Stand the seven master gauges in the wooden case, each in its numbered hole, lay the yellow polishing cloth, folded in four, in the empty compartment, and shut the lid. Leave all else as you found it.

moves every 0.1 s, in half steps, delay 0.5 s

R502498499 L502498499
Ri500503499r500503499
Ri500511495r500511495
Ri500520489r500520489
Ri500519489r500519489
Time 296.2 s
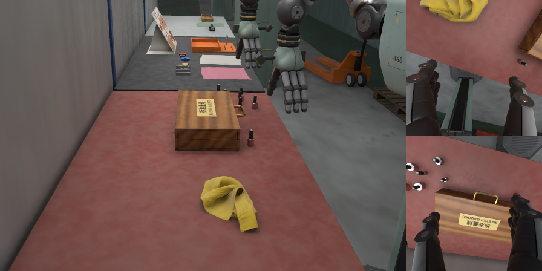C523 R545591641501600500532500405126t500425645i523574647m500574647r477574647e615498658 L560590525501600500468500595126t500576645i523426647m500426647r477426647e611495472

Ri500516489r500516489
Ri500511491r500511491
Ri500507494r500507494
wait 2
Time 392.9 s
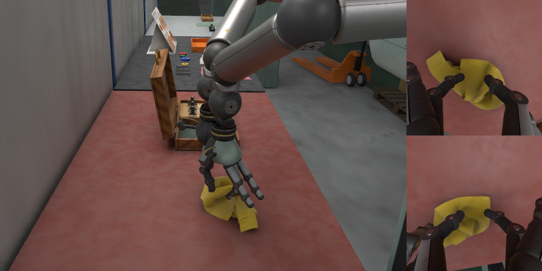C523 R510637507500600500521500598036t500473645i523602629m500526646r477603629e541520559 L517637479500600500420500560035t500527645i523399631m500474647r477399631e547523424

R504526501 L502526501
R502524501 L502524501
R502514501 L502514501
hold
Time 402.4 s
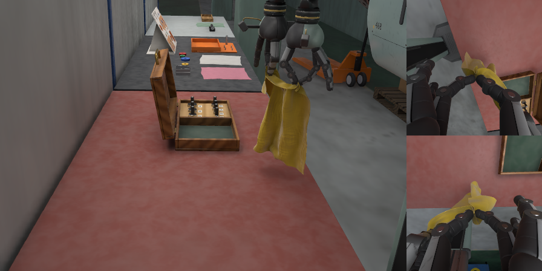C523 R551574539500600500491500600000t500490645i523577645m500508646r477578645e568476607 L568574515500600499405500531000t500512643i523423645m500495644r477423645e556476446

hold
hold
hold
hold
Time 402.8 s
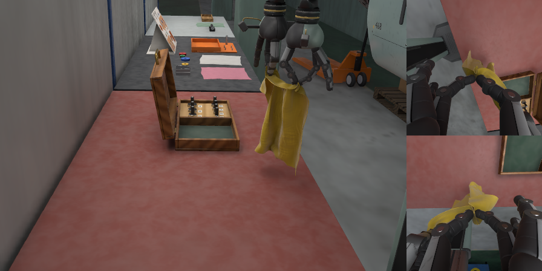C523 R551574540500600500491500600000t500490645i523577645m500508646r477578645e568476607 L568574515500600499405500531000t500512643i523423645m500495644r477423645e556476446

hold
hold
hold
hold
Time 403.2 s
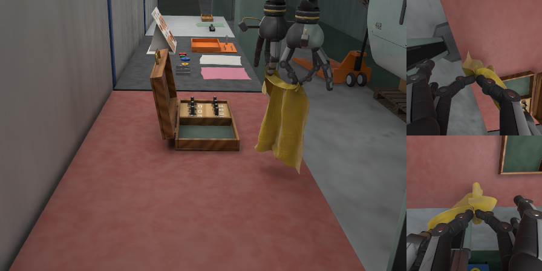C523 R551574539500600500491500600000t500490645i523577645m500508646r477578645e568476607 L568574515500600499405500531000t500512643i523423645m500495644r477423645e556476446

hold
hold
hold
hold
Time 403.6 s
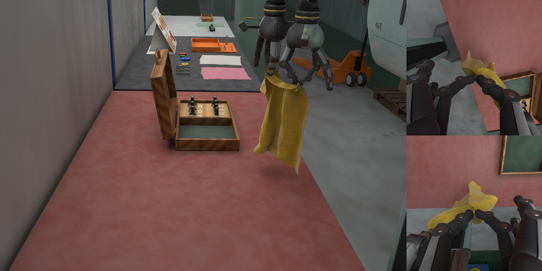C523 R551574539500600500491500600000t500490645i523577645m500508646r477578645e568476607 L568574515500600499405500531000t500512643i523423645m500495644r477423645e556476446

hold
hold
hold
hold
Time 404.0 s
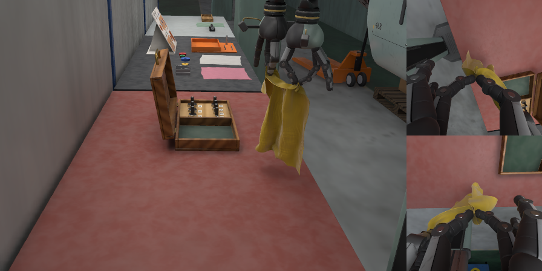C523 R551574539500600500491500600000t500490645i523577645m500508646r477578645e568476607 L568574515500600499405500531000t500512643i523423645m500495644r477423645e556476446

hold
hold
hold
hold
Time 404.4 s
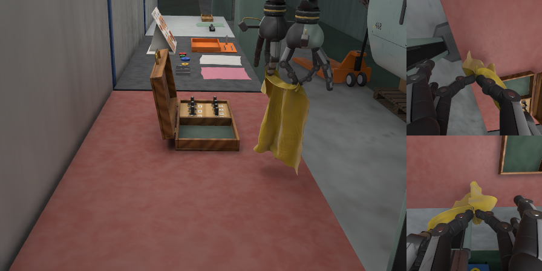C523 R551574539500600500491500600000t500490645i523577645m500508646r477578645e568476607 L568574515500600499405500531000t500512643i523423645m500495644r477423645e556476446

hold
hold
hold
hold
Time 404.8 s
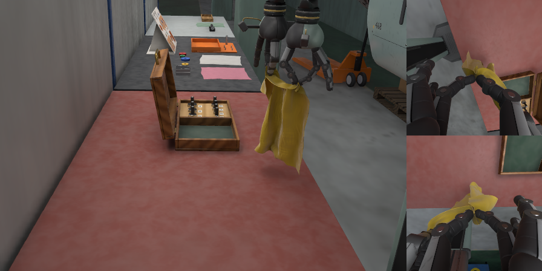C523 R551574539500600500491500600000t500490645i523577645m500508646r477578645e568476607 L568574515500600499405500531000t500512643i523423645m500495644r477423645e556476446

hold
hold
hold
hold
